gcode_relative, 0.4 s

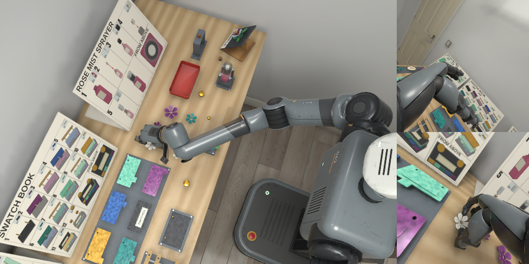R 690 -5 3, 0 2 -100, 100 -1 0, 18, tips 17 22 108, 26 70 109, 6 44 75, -13 40 67. L 397 397 405, 85 -48 -20, -50 -87 -2, 96, tips 17 13 122, 29 -106 123, 6 -107 125, -18 -107 121. Camera 383 289 1346, 11 -29 -95, -92 -39 1

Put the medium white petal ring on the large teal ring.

T1 G91 G1 X0.0 Y-0.1 Z0.0 A0.0 B0.0 C0.0 S17.9
T1 M100 (thumb) -0.1 -1.2 -0.9
T1 M100 (index) 0.0 0.3 -0.3
T1 M100 (middle) 0.0 0.0 -4.1
T1 M100 (ring) 0.0 0.1 -4.3
